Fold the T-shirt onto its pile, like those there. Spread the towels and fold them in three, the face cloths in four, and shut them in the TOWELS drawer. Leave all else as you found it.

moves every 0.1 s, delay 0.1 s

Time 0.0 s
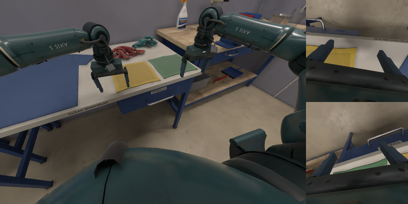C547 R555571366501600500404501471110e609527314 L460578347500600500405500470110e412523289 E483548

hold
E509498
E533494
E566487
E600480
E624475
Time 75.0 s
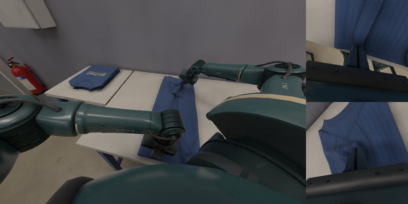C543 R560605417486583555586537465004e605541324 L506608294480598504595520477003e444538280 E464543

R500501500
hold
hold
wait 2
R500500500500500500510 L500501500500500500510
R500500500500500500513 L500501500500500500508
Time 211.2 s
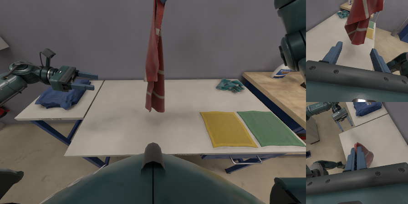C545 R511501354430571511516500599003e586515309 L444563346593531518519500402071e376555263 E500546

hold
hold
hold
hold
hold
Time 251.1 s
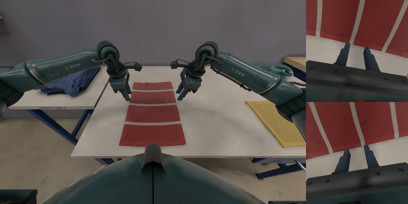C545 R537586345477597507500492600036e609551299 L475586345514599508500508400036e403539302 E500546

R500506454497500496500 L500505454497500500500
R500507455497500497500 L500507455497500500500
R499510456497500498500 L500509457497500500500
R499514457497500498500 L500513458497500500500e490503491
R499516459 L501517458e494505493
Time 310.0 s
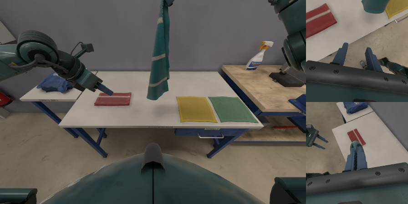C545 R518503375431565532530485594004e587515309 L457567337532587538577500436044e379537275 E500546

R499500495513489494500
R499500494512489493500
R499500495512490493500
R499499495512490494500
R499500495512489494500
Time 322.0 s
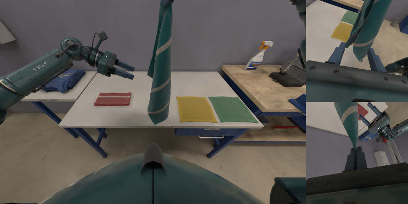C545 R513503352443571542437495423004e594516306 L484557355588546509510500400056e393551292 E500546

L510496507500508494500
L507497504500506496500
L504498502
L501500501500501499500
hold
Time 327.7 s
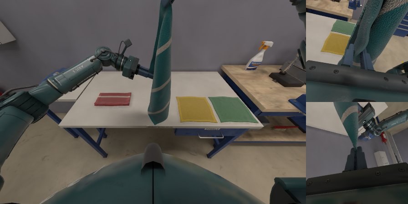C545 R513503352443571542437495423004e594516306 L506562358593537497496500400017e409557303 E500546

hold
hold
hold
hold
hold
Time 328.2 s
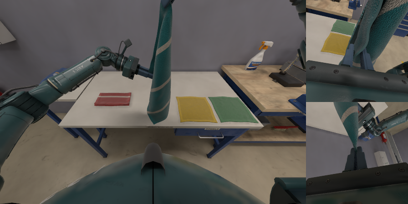C545 R513503352443571542437495423004e594516306 L506562358593537497496500400017e409557303 E500546

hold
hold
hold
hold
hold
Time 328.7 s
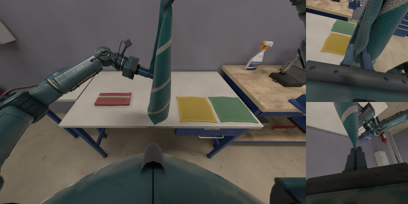C545 R513503352443571542437495423004e594516306 L506562358593537497496500400017e409557303 E500546

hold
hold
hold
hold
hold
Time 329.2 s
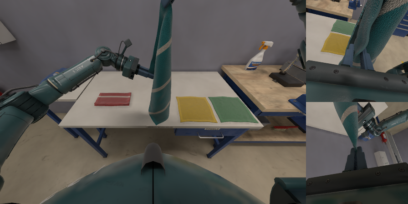C545 R513503352443571542437495423004e594516306 L506562358593537497496500400017e409557303 E500546

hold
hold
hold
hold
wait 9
L500500500500500500492
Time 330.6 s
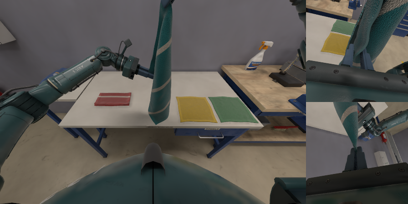C545 R513503352443571542437495423004e594516306 L506562358593537497496500400017e409557303 E500546

hold
hold
L500500500500500500497
hold
L500500500500500500504
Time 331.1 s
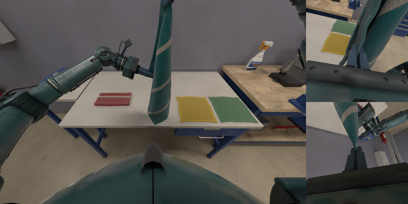C545 R513503352443571542437495423004e594516306 L506562358593537497496500400004e409557303 E500546

L500500500500500500495
hold
hold
hold
hold
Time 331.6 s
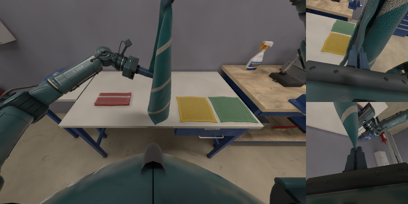C545 R513503352443571542437495423004e594516306 L506562358593537496496500400003e409557303 E500546

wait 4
R502501498 L496498498500500501500
R504503497 L491496497501499502500
R507505496 L485493496501499503500
R510507495500499501500 L482490495500499503500
R512508493499499501500 L479488493500499504500
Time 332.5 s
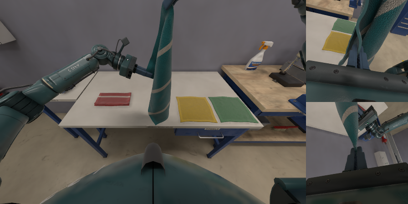C545 R515504351443571542437495423004e596517305 L502561357592540498497501400003e406555301 E500546

R514509492 L478487491500500505500
R513509491 L478485491500500506500
R513510492 L479484490500499506500
R514511491 L481483489500499506500
R514512490499500500500 L483482488500499506500
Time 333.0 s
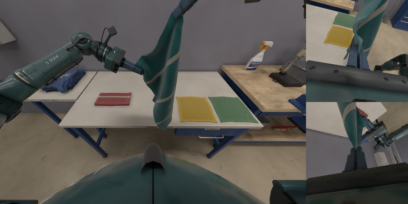C545 R522509347442570541438494422004e604522302 L491553353588548499499500400003e398549297 E500546

R512511489 L486481487500499507500
R512512489499500500500 L487480486500499507500
R511512489 L488480485500499507500
R511511489499500501500 L489480485500499507500
R510511489 L490479485500499508500
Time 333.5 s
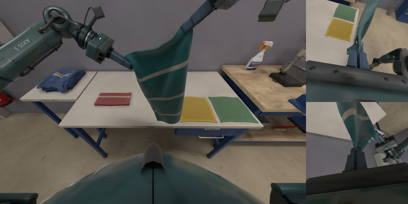C545 R529516341442571541437493422004e612527298 L483543345581559501501500400003e393540293 E500546

R509511489499501500500 L492478484500499508500
R508511489499501500500 L493478484500499507500
R508511488 L494479484500499507500
R507510489499500500500 L495481485499500506500
R506509491 L497482487499500506500
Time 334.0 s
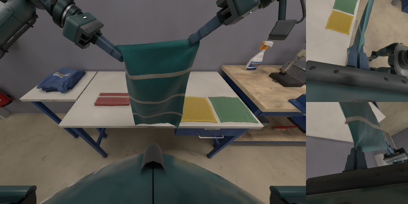C545 R534521335442570540437491423004e619532292 L479531337572569502503501400003e392531292 E500546

R505507493499501500500 L498485490500499505500
R504505495499501500500 L499490493500499503500
L499495496500500501500
L499498499
L499499501500500500500
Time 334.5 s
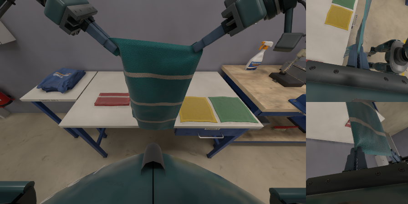C545 R535525332441570540436490424004e622534289 L478525332567574502503500400003e393526292 E500546

hold
L499500500
hold
R501500500
hold
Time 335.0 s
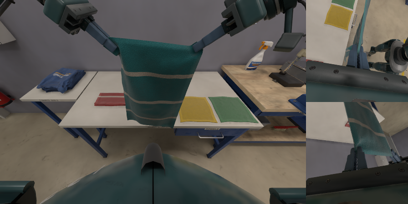C545 R535525332441570540436490424004e622534289 L478525332567575502503500400003e393526292 E500546

hold
hold
hold
hold
hold
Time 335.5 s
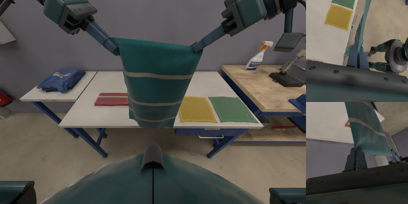C545 R535525332441571540436490424004e622534289 L478525332567575502503500400003e393526292 E500546

hold
hold
hold
hold
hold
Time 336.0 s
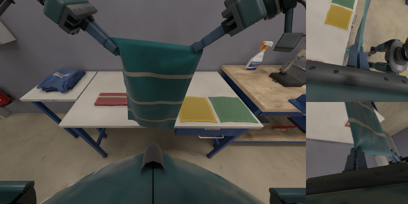C545 R535525332441571540436490424004e622534289 L478525332567575502503500400003e393526292 E500546

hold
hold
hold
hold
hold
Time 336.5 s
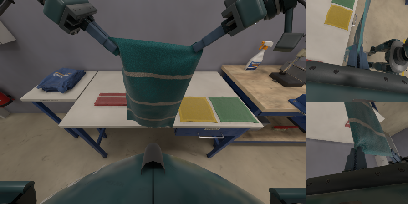C545 R535525332441571540436490424004e622534289 L478525332567575502503500400003e393526292 E500546

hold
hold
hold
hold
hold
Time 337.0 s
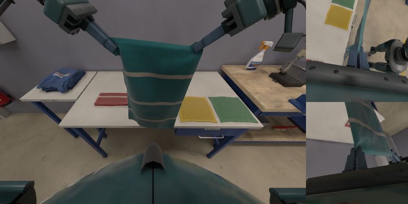C545 R535525332441571540436490424004e622534289 L478525332567575502503500400003e393526292 E500546

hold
R502505501 L499506502500500502500
R503510501 L499512502500500504500
R502515501 L500519502500500506500e500500500
R501519501 L501525502500500508500e501500501
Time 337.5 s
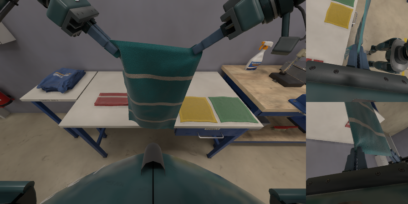C545 R536527332441571540436490424004e622535288 L478527332564577502503500400003e393526292 E500546

R501524501 L501529502499500511500e504500504
R501527501 L501533502499499512500
R501529502e508511489 L501534501500500513500
R500529501e509511488 L499534500500500513500
R500529501500500501500e509512487 L498532501500500512500
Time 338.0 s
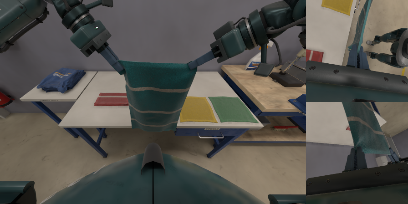C545 R536540333442571540436490424004e626541284 L479543333548588501503500400003e396526295 E500546

R500531501e508511487 L498532501500500512500
R500531501500499502500e508513486 L498533501500500513500
R500530501500499503500 L498532500500500513500
R500528500 L497529500500500511500
R500525500501500502500 L496524501500499510500
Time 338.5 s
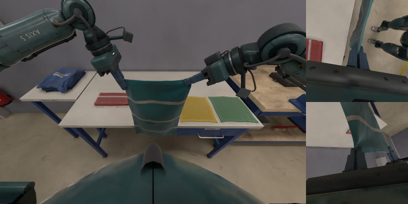C545 R536556333439569539437488423004e629547277 L478560333526596501503500400003e400528299 E500546

R500520500 L497519501500499508500
R500514500500500501500 L498513500500500505500
R500507500 L499507500
R500502500 L499502500500500501500
hold
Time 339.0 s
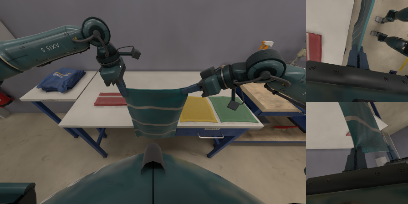C545 R536565333438567540437487423004e631550273 L476569334514599501503500400003e402529301 E500546

hold
hold
hold
R500501500 L500501500
R500505500e500504499 L501505500e501502499
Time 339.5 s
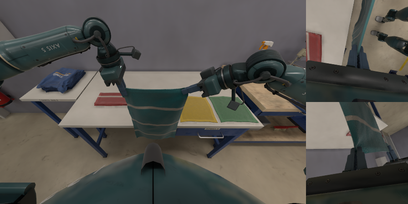C545 R536565333438567540437487423004e631550273 L476569334514599501503500400003e402529301 E500546

R500511500e500511499 L500511500e501510499
R500517500e500517499 L500517500e501517500
R500522500e501519498 L500522500e500520500
R500523500e501519498 L500523500e500520500
R500520500e501519499 L500521500e500519500
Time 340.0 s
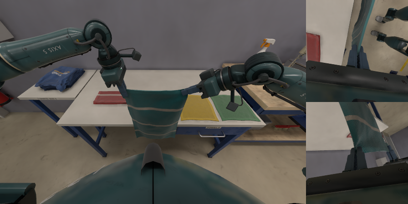C545 R536567333438567540437487423004e631551272 L477571334514599501503500400003e402530301 E500546

R500519500e500519499 L500519500e500519499
R500517500e500517500 L500516500e500517500
R500516500e500516500 L500516500e500516500
R500515500e500516500 L500515500e501516499
R500518500e500518500 L500518500e500518500
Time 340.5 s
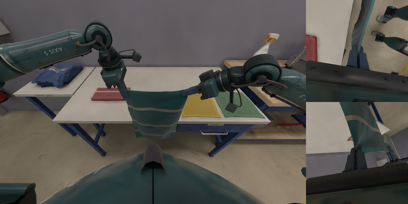C545 R536568333438567540437488423004e631551272 L476571334514599501503500400003e402530301 E500546

R500517500e500518500 L500517500e500517500
R500517500e500517500 L500517500e500516500
R500517500e501517499 L499517500e500517500
R500516500e501516499 L499516500e500517500
R500514500e500515500 L500514500e500515500
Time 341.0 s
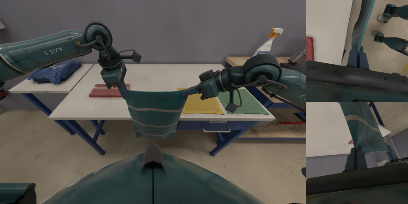C545 R536568333438567540437488423004e631551272 L476572334514599501503500400003e402530301 E500546

R500514500e500515500 L500514500e501514499
R500516500e501517500 L500516500e500516500
R500518500e501518499 L500519500e500518500
R500517500e501517499 L500517500e500517500
R500516500e501516500 L500515500e500516500
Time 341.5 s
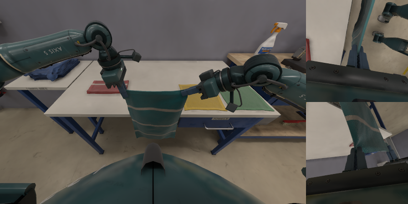C545 R536568333438567540437487423004e631551272 L476572334514599501503500400003e402530301 E500546

R500518500e501519500 L500518500e500518500
R500519500e500520500 L500520500e500519500
R500517500e500518500 L500517500e500517500
R500512500e500516501 L500512499e501515500
R500506500e500511501 L500506500e501510500
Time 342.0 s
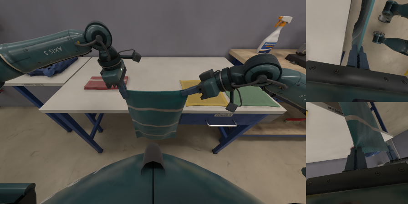C545 R536567333438567540437487423004e631551272 L476571334514599501503500400003e402530301 E500546

L500501500
hold
hold
hold
hold
hold
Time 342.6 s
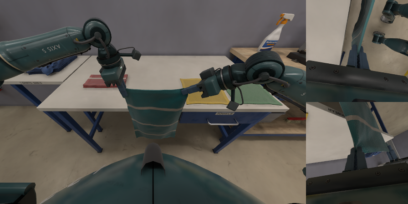C545 R536566333438567540437487423004e631550273 L476570334514599501503500400003e402529301 E500546

hold
hold
hold
hold
hold
hold
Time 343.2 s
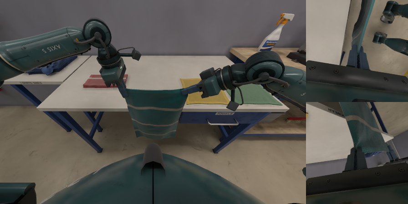C545 R536566333438567540437487423004e631550273 L476570334514599501503500400003e402529301 E500546

hold
hold
hold
R500501500500500501500 L500501501
R500503502498501502500 L500504503
R499507505496502503500 L501507505499500500500
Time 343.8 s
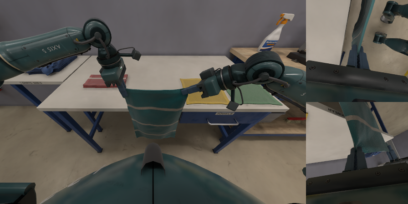C545 R536566333437567540438487423004e631551273 L476570334514599501503500400003e402529301 E500546

R499511509493504504500 L501511508
R500515511491506505500 L500515510
R500518513490507505500 L499518513
R500520515489507505500 L499519515
R500520517489507505500 L500519516
